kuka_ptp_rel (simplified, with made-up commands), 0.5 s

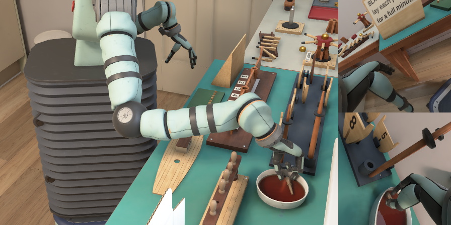R joints 9 49 22 91 64 -76 15, 474 -580 26, 0 -17 -99, 99 -12 2, 6, tips 13 26 105, 13 52 105, 6 37 62. L joints -7 12 -21 142 43 -115 61, 292 143 -20, -23 -13 -96, -97 9 22, 81, tips 13 10 103, 18 -89 104, 3 -90 105. Torso joints 176. Base. Camera 116 -1398 764, 7 84 -54, 100 -9 -1

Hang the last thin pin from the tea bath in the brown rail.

R: PTP_REL {A1 -0.02, A2 -0.62, A3 -0.41, A4 -0.83, A5 -0.82, A6 1.32, A7 -0.92}
R: GRIP(6.2)
